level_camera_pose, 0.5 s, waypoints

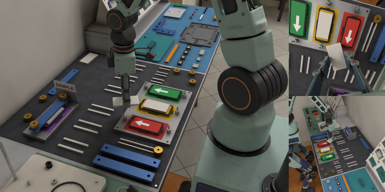R -63 600 762, -1 100 1, 13 1 -99, 45. Base. Camera 1477, 0 62 79, 100 0 0
R484650440499600501513501401045 B500500500

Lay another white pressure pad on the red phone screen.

R502658427501600500464501407036
